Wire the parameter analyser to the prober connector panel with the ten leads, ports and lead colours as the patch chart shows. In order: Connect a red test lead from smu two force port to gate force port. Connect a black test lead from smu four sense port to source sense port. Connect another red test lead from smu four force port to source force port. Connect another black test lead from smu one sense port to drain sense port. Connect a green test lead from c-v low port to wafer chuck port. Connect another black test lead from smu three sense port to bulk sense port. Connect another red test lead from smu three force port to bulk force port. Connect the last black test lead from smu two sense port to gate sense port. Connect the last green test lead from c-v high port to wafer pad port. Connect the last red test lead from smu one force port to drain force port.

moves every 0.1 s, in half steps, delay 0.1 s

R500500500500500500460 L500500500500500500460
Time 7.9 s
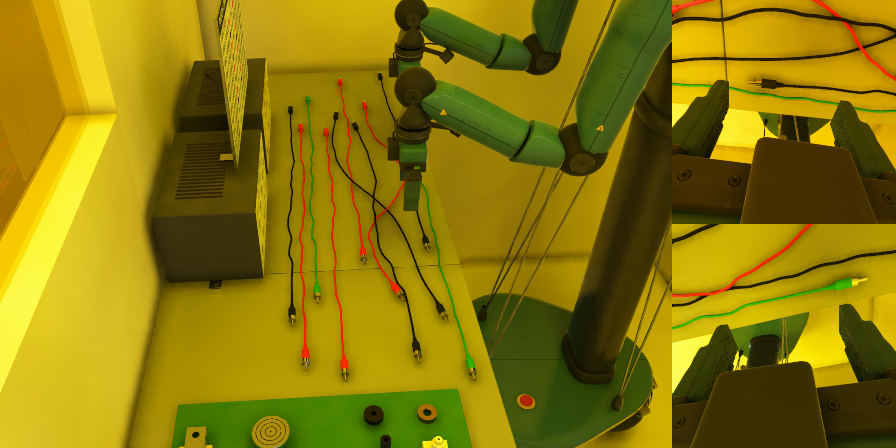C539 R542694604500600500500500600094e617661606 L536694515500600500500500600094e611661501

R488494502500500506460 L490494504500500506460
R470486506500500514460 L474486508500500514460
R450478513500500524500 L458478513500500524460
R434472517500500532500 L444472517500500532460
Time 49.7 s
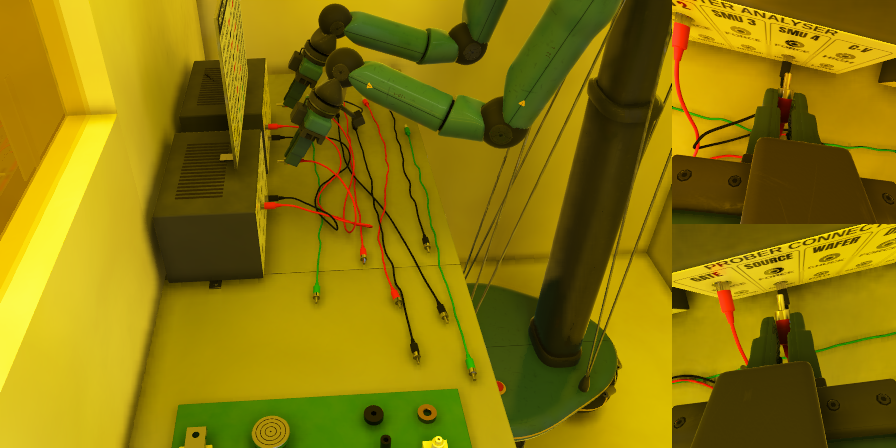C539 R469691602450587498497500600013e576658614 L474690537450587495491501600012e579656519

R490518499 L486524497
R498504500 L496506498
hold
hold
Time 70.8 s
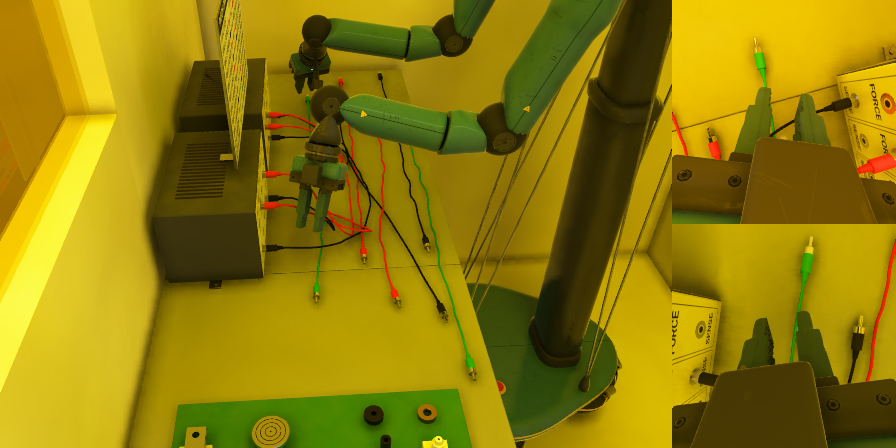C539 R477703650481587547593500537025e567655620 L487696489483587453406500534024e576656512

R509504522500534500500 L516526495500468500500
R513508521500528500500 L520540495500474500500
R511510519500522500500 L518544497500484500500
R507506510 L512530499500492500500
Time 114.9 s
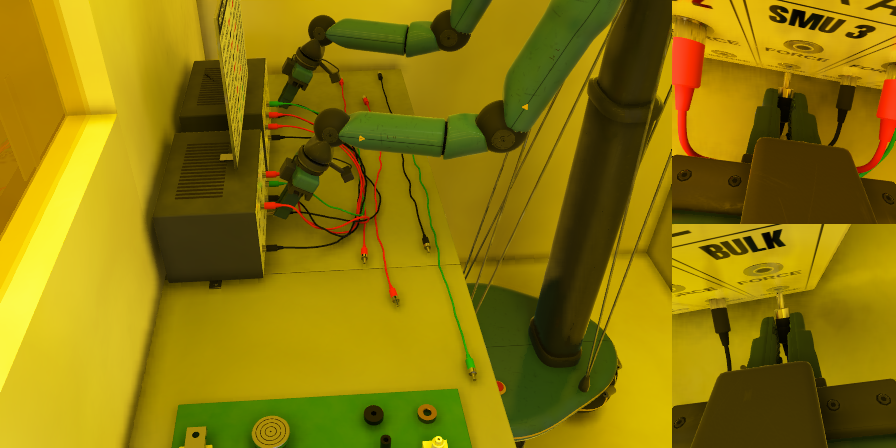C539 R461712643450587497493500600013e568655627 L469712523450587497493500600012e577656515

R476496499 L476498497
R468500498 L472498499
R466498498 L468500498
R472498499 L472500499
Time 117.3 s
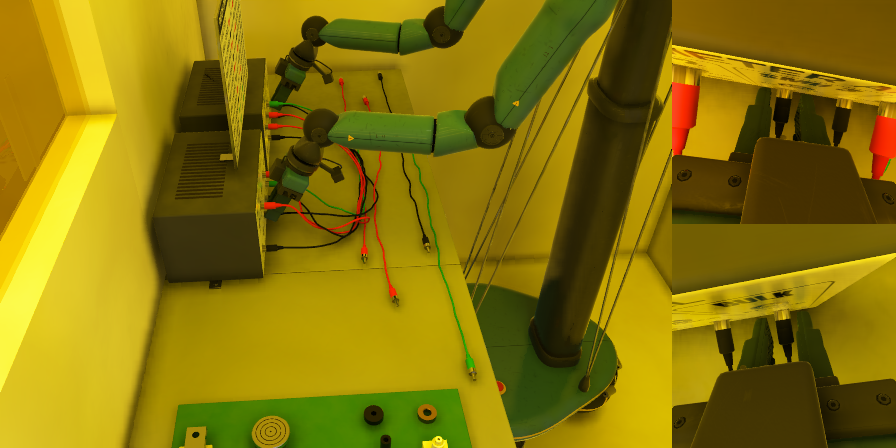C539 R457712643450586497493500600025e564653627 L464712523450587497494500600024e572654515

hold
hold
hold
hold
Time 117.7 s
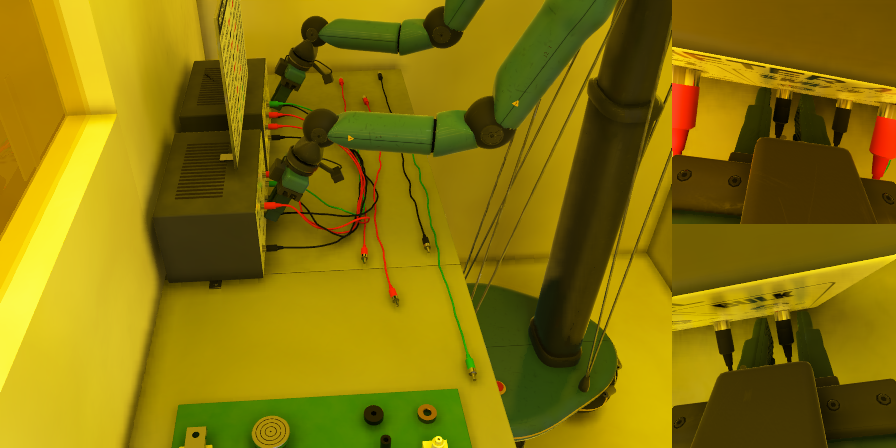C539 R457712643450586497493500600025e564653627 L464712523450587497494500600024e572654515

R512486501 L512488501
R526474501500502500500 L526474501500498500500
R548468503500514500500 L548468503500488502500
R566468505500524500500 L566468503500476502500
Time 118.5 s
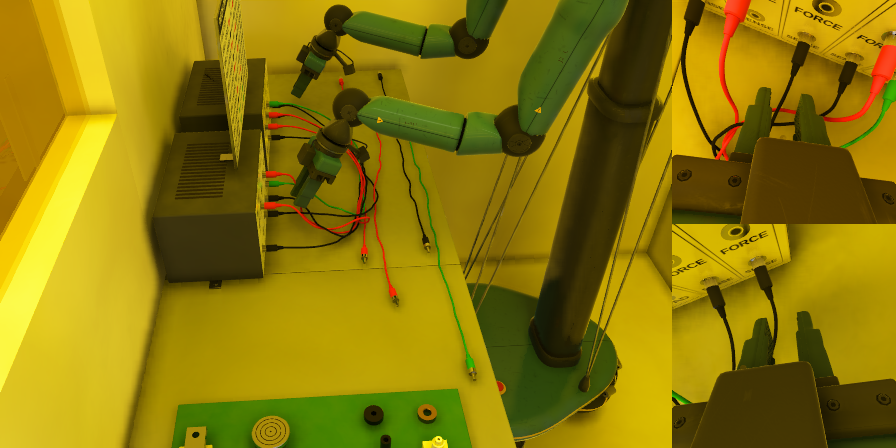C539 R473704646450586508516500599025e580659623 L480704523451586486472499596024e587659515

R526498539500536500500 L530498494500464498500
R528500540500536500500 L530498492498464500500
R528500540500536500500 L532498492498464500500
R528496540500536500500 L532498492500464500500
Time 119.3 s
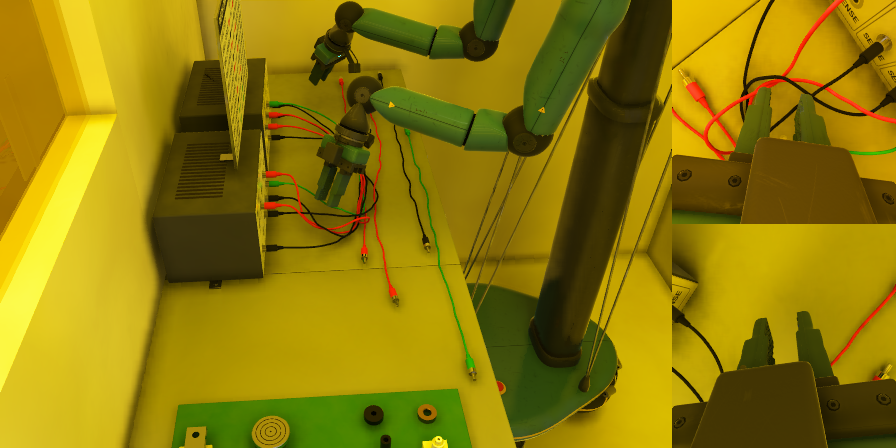C539 R486703663462587532565500576025e585660623 L495703520466586463426500567024e590659517

R528500540500536498500 L530500494500466498500
R528498538502536498500 L530500494500466500500
R528498538502534500500 L530500492500464500500
R528498540500534500500 L530500492500464500500
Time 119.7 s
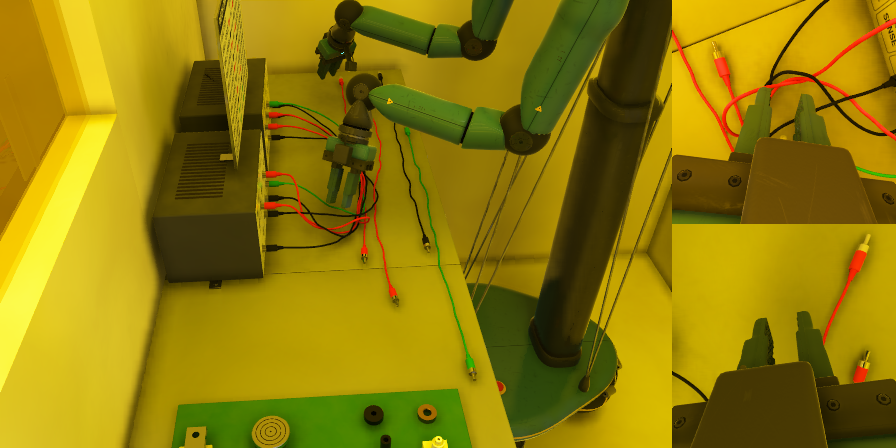C539 R492703672473587542584500555025e584660624 L501703518478586455410500544024e589659518

R528500540500536500500 L530500494500464500500
R528502538500536500500 L528500493500464500500
R526506539500536500500 L528502493500466498500
R524510539500534500500 L528506493500466498500
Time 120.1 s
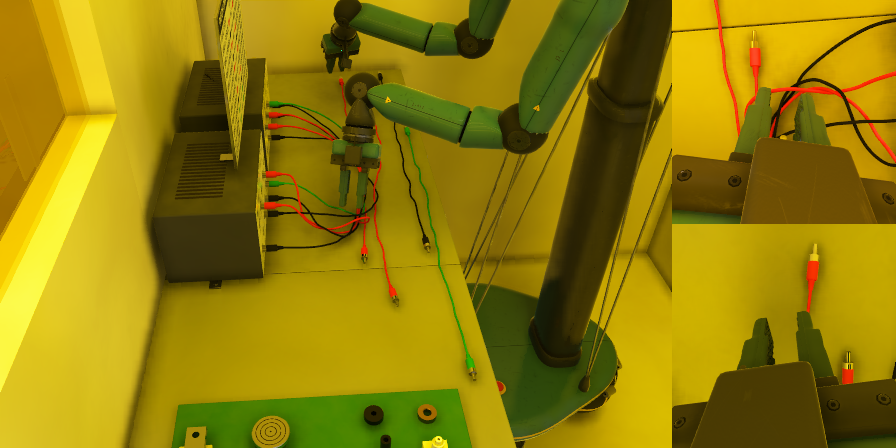C539 R498704681485587548595500530025e582659626 L508703516491586451402499517024e588659518

R520516537500528500500 L522510493500470500500
R516522531500522498500 L516510493500478500500
R509514518500512498500 L510506495500488500500
L504502498
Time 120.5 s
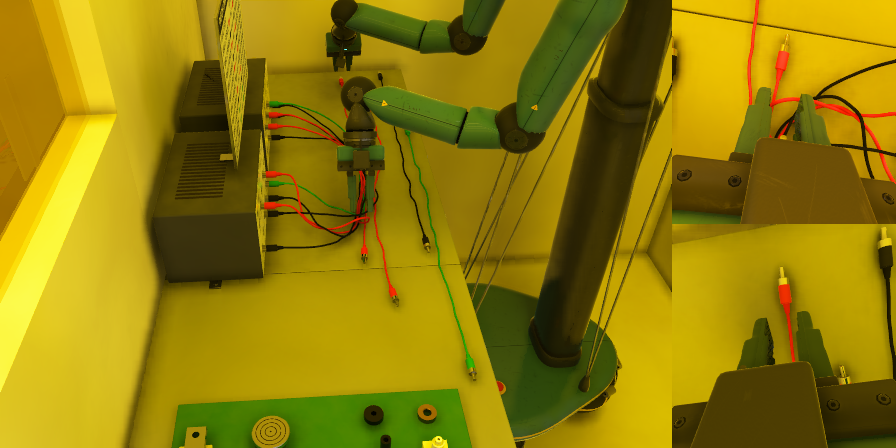C539 R502707689496587550600500508025e578658628 L513705515502587450400500495024e587659518

hold
R500498498
hold
hold
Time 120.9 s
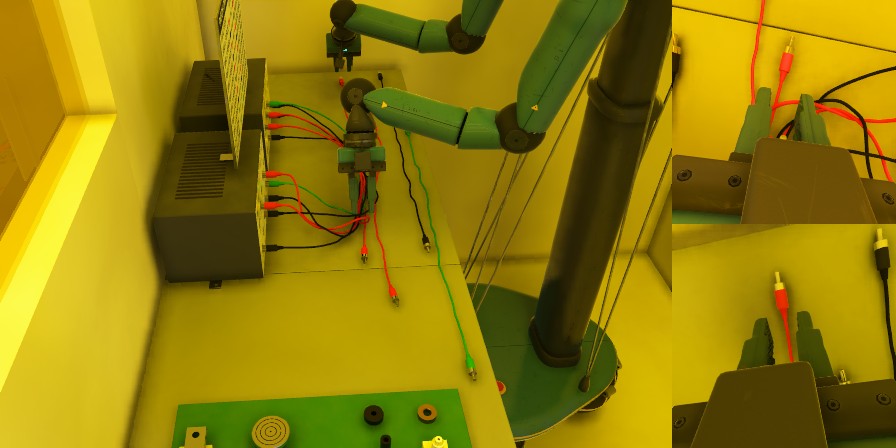C539 R503708690497587550600500507025e578658629 L513706515503587450400500493024e587659518

R500508506 L499500476500504500500
R499516510 L501502446500506500500
R497520514 L504504424500508500500
R497524518502498502500 L504510416500510500500
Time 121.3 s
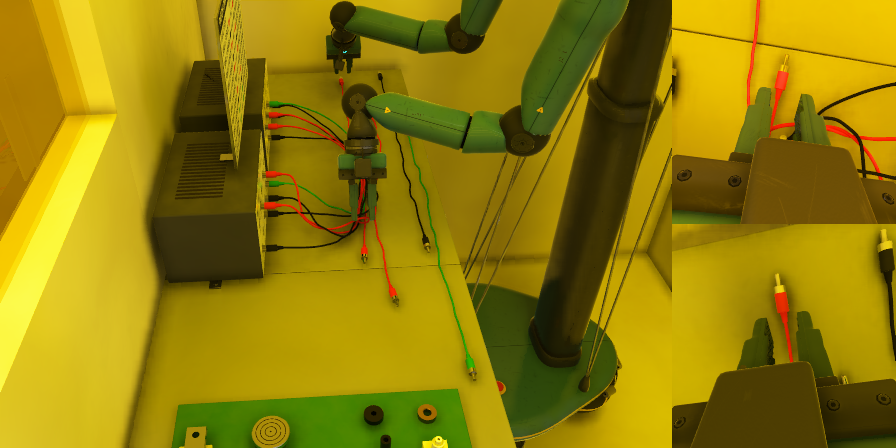C539 R502710691497587550600500507025e577658629 L513706507502587450400500497024e589659516

R497526520 L501528438500508500500
R499528518500498500500 L502544466
R497526516 L501550486
R499524514500498500500 L500548500
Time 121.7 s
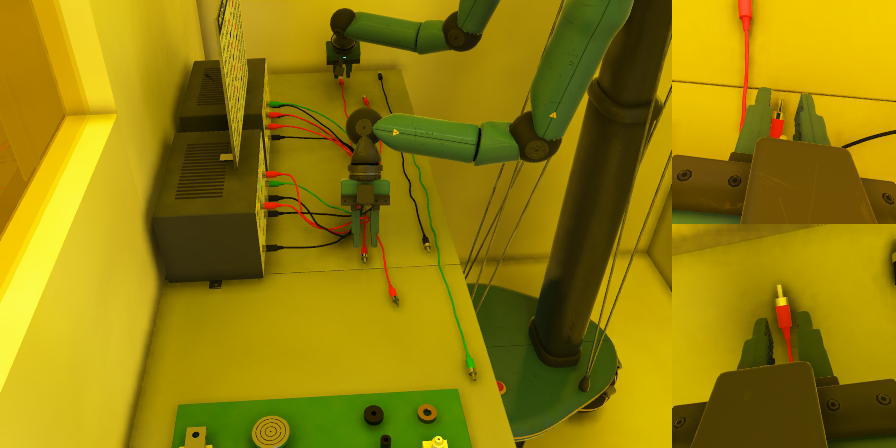C539 R502716695496587550600500508025e576657631 L514713495500587450400500501024e593660513

R499518510500498500500 L500540508
R500514506 L499530514
R500512504 L501516524
R500512504 L501504528
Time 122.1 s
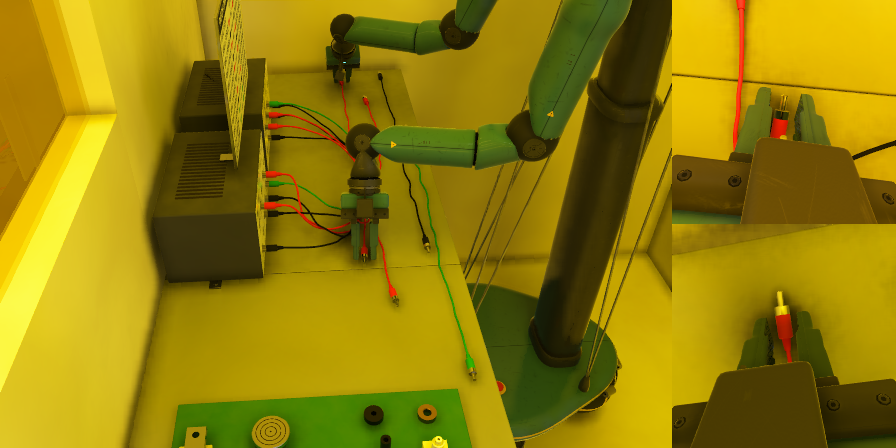C539 R502721697496587550600500509025e574656632 L514722497500587450400500501024e592660513

R500512504 L501504522
R500508504 L501506514
hold
hold
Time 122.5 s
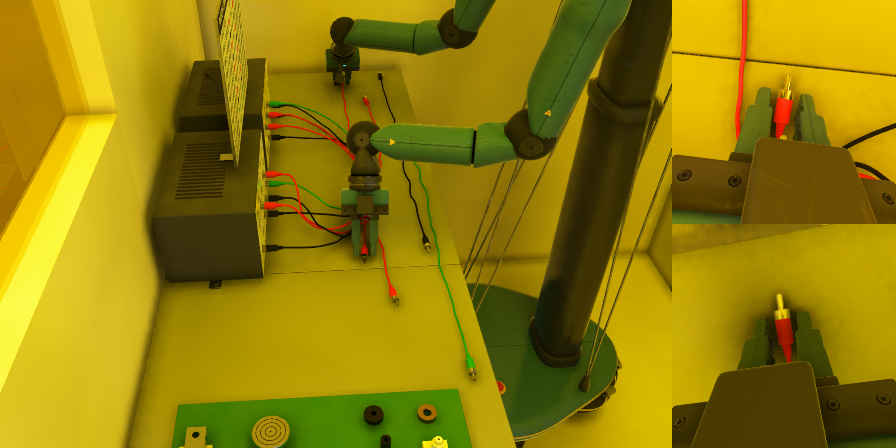C539 R501723698496587550600500509025e574656633 L514723501499586450400500501024e592660514

hold
R500500500500500500482 L500500500500500500482
hold
hold
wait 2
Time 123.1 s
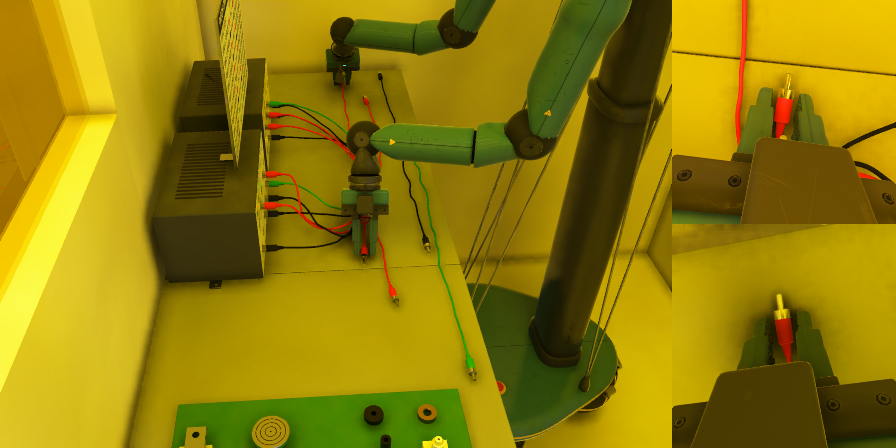C539 R501723698496587550600500509018e574656633 L514723501499586450400500501015e592660514

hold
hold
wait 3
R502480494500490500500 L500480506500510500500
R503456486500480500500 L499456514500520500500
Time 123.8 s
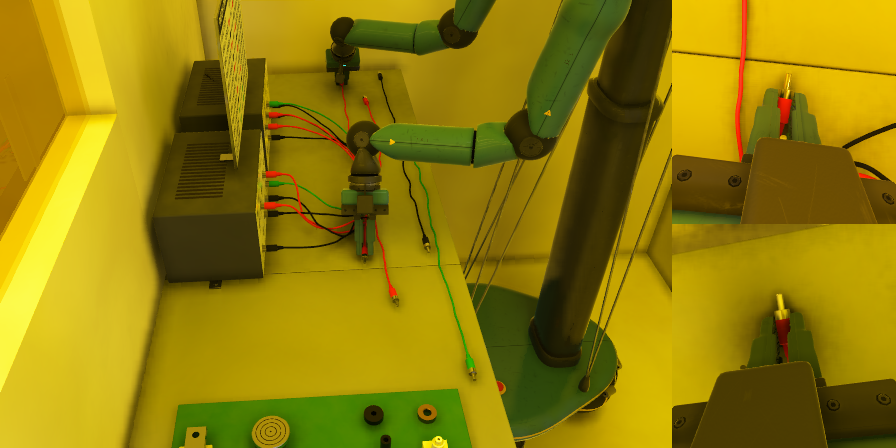C539 R501723698496587550600500509013e574656633 L514723501499587450400500501012e592660514

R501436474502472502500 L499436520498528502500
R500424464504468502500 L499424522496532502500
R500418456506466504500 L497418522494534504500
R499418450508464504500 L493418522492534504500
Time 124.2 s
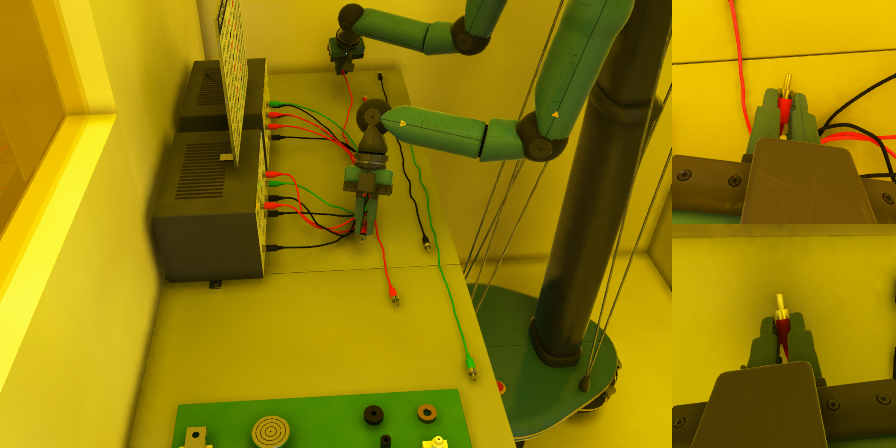C539 R502710693485586549596501529013e582659628 L513709506488586450402499521012e597661514

R497420448508464504500 L491418524492532504500
R495420448508466504500 L491418524492532504500
R495418446508466506500 L491418524492534506500
R497418446508464506500 L491420524490534505500
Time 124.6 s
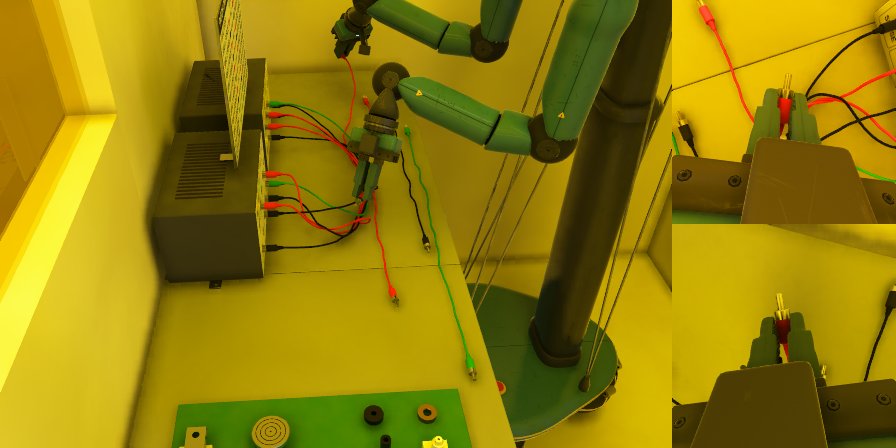C539 R501691681468582548585502553013e591661623 L512691511473582450411498546012e601661513

R495424446508464504500 L489426523492534504500
R491432445506464504500 L485434523494534504500
R483446449504464502500 L477448523494534502500
R475460451504464500500 L469460520496534500500
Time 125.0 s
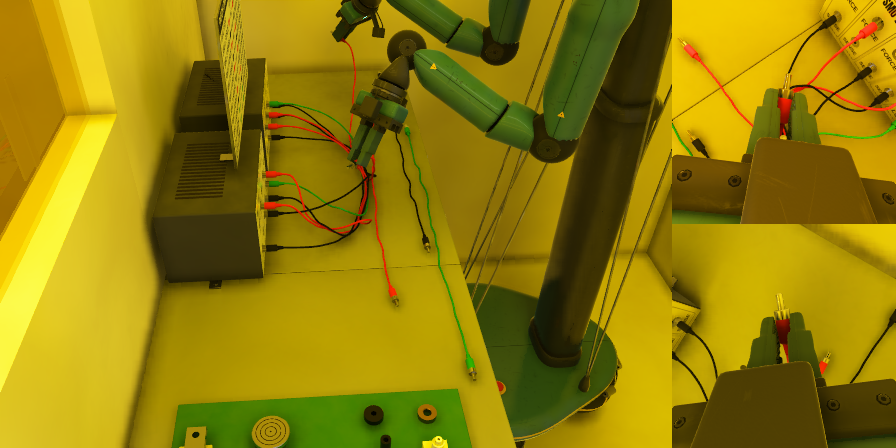C539 R500674669452578541567501574013e596661620 L509674516457578455427499568012e602661514

R464476452502464498500 L463476518498534498500
R460494454500464494500 L457494516500536496500
R454510456498464492500 L449512513502536494500
R448524459496466492500 L443524511504534492500
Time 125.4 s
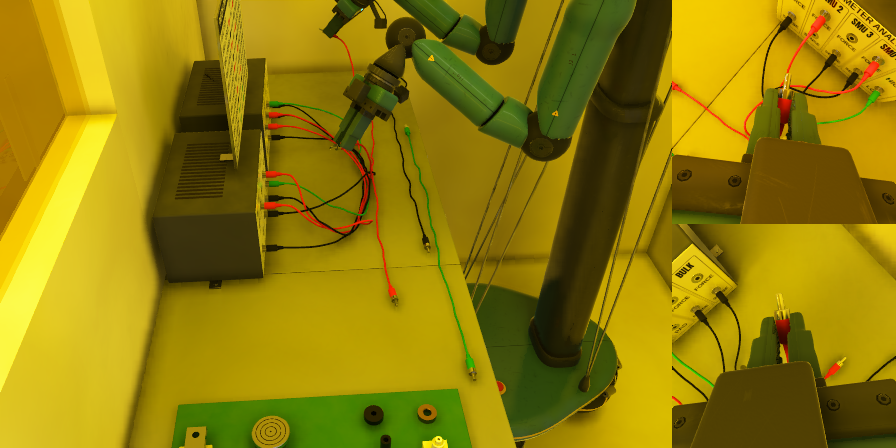C539 R494669659445578530547499588013e593661621 L503669520448578465445501583012e598661515

R442536461497466490500 L441536509505532490500
R440546463497466488500 L437546509505532488500
R438550465497466488500 L435552509505532488500
R438554469497468490500 L436556507505532490500
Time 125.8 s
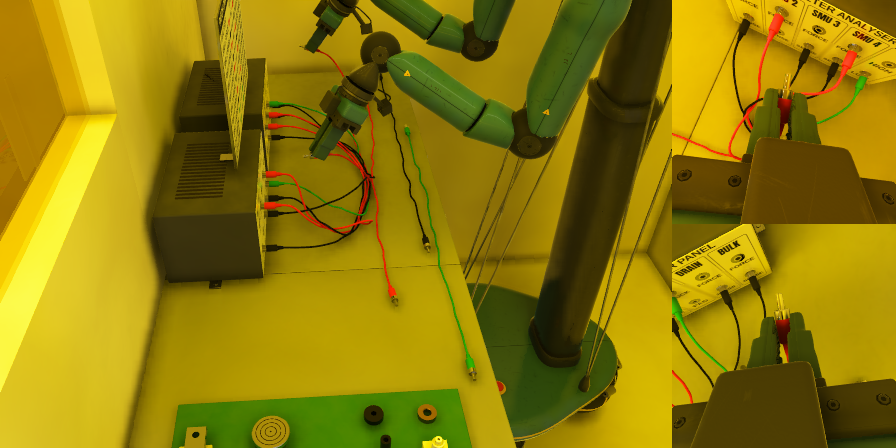C539 R481677649446583512518498598013e583659623 L488677523447583483471502596012e590660515

R443562475496474494500 L440562503504526492500
R449564483498480496500 L448566501502518496500
R460556492500486498500 L462558500502510498500
R472544497500492500500 L474542499502506500500
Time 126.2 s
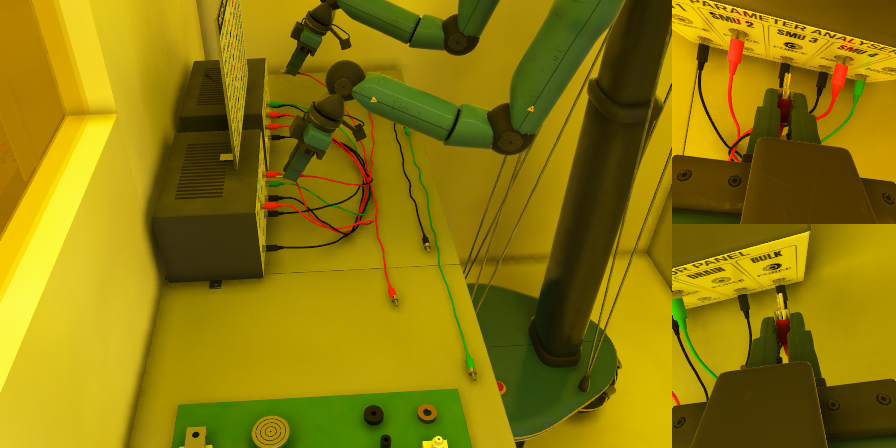C539 R467690644450587499497500600013e572656626 L474690524450587495491501600012e581657515

R488524501 L488522499
R498506502 L498506500
hold
hold
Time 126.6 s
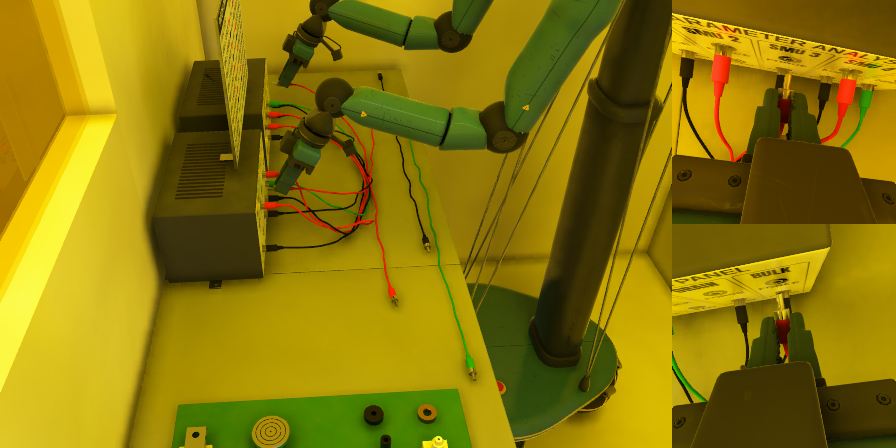C539 R463697643450587497494500600013e570655626 L471696523450587497493500600012e578656515

hold
hold
hold
hold
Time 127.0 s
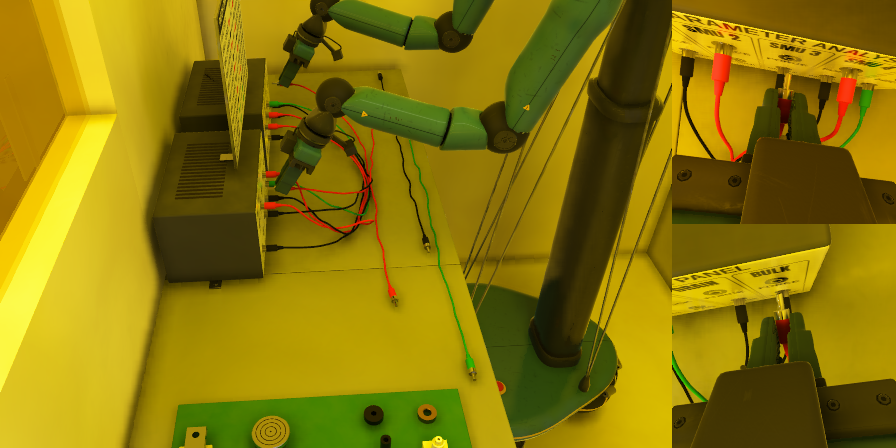C539 R463697643450587497494500600013e570655626 L471696523450587497493500600012e579656515

R494498500501500488500 L492500498500500496500
R488498499501500478500 L486500497500500492500
R486500499501500484500 L486500497
R488502497 L488500499
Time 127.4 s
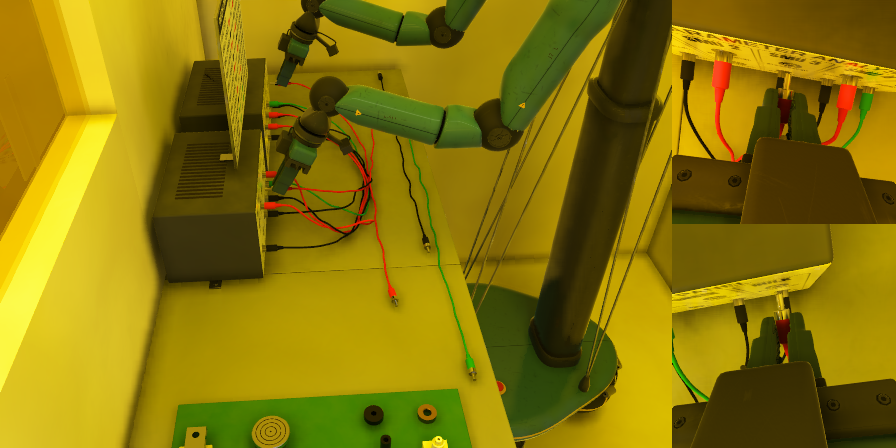C539 R462696643459591498494500600013e564653627 L469696523453588497493500600012e575655515

R492500498 L492500500
R492496500 L492496500
R486496499 L488498499
R480496499 L484500499
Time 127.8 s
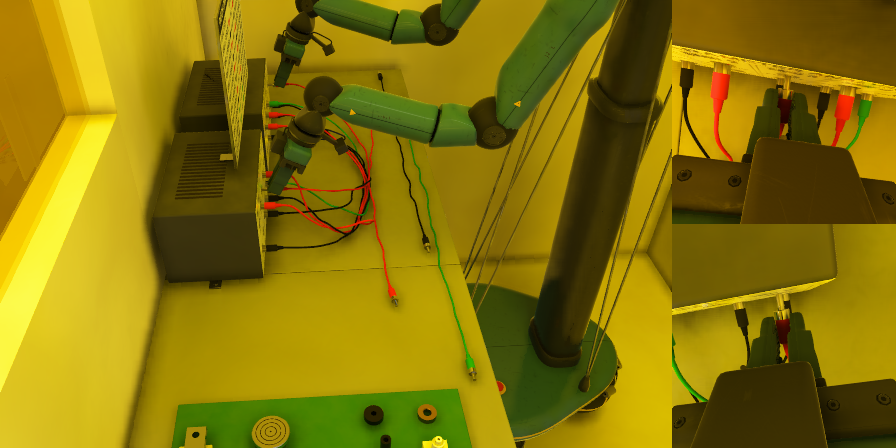C539 R461697643461592498494500600013e561651627 L467696523454588497493500600012e573654515

R480496499
hold
hold
R496498500
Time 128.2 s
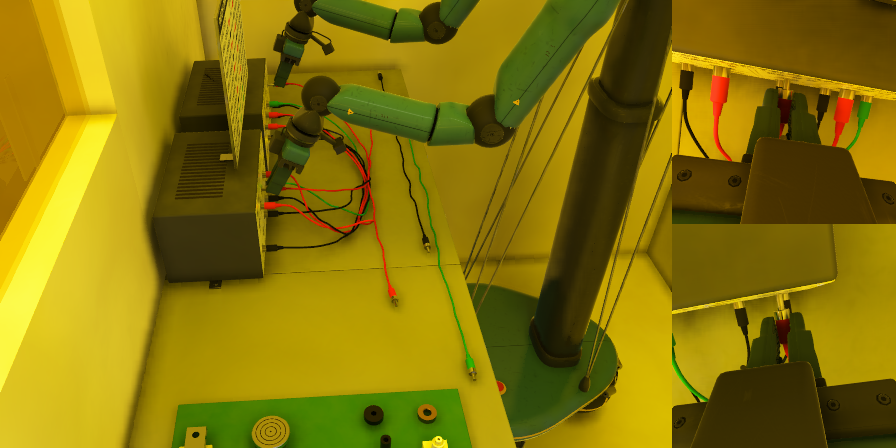C539 R461697643462592498494500600013e560651628 L466696523454589497493500600012e571653515

R508500500
R512504501
R508502500
R500500500
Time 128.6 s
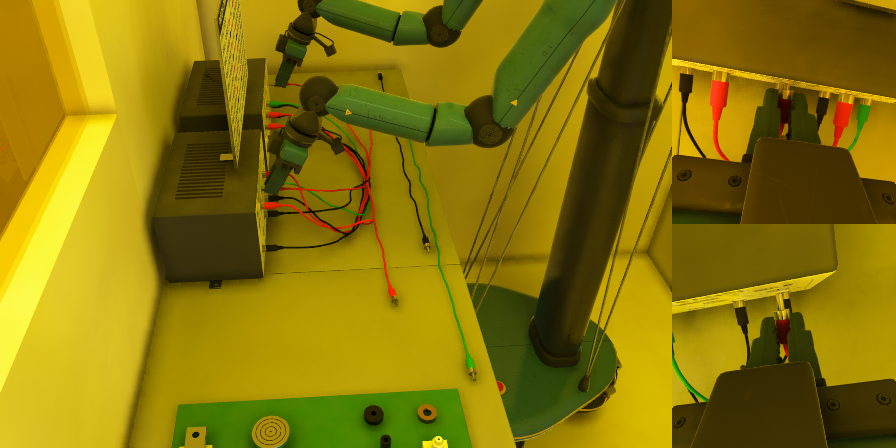C539 R461697643459591498494500600013e563652627 L465696523454589497493500600012e571653515

R494500500
R490500499
R490500499
R490500497
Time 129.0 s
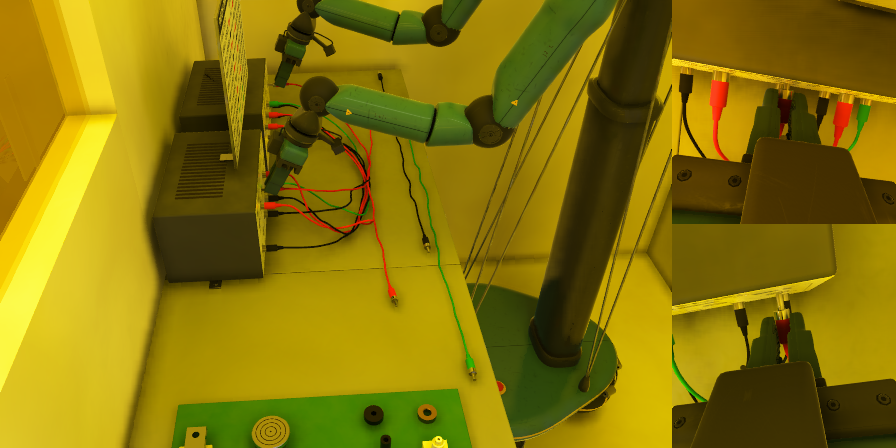C539 R461697643459591498494500600013e562652627 L465696523454589497493500600012e571653515

R486500497
R486500499
hold
hold
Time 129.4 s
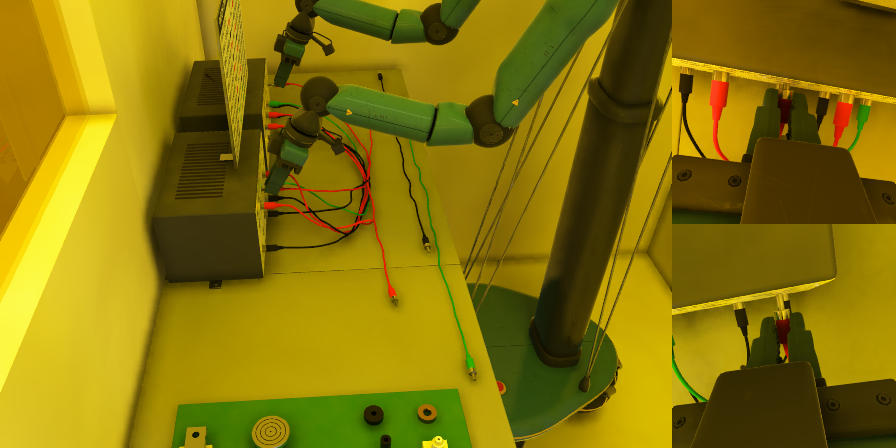C539 R461697643461592498494500600013e561651627 L465696523453588497493500600012e571653515

R498500500
R508498500
R510496501
R506494500
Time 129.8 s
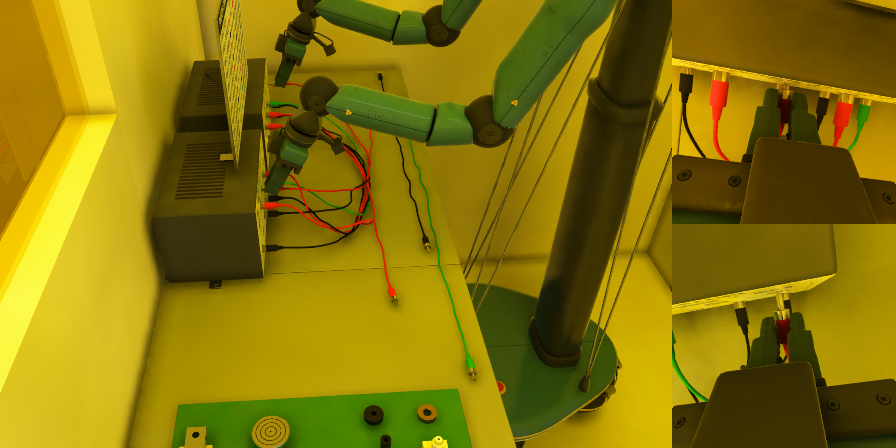C539 R461697643459591498494500600013e562652627 L465696523454589497493500600012e571653515

R500494500
R494498500
R492502500
R490500497
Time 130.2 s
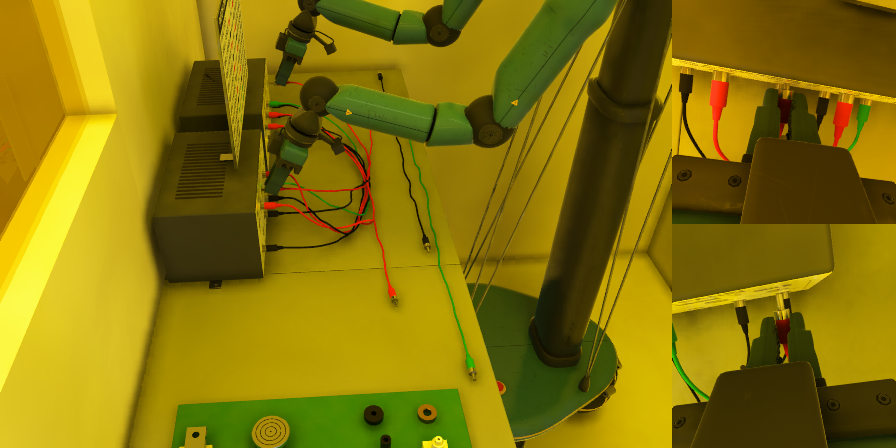C539 R461696643459591498494500600013e562652627 L465696523454589497493500600012e571653515

R488498497
R486498499
R488498499
hold
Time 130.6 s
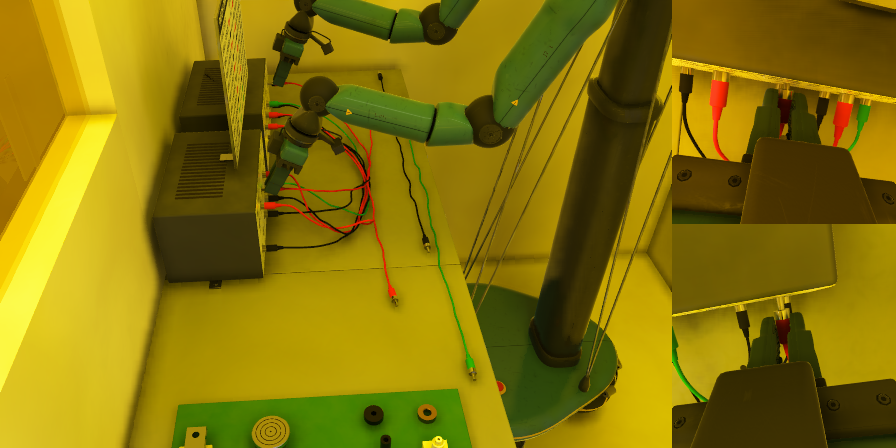C539 R460696643461592498494500600013e560651627 L465696523454589497493500600012e571653515

R494496500500500502500
hold
L496500500
R486498499500500506500 L490500499
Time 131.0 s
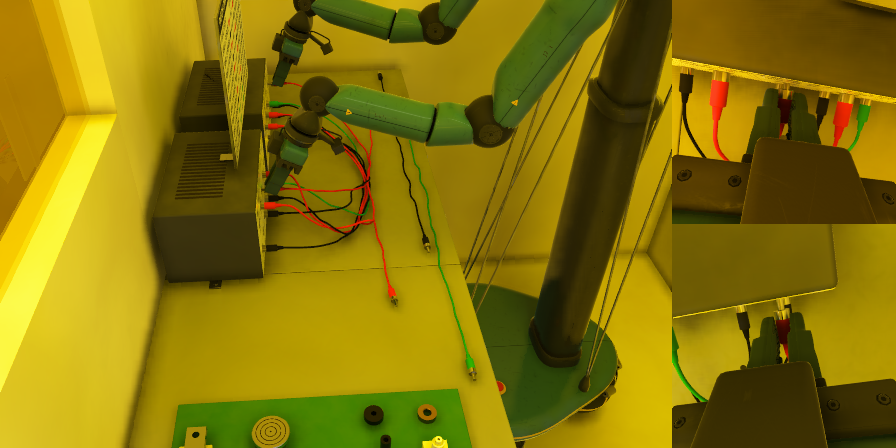C539 R459696643461592497494500600013e560651628 L465696523454589497493500600012e571653515

R476500499500500508500 L484500499
R472500499 L478500497
R470500498 L472500499
R470500498 L472500499
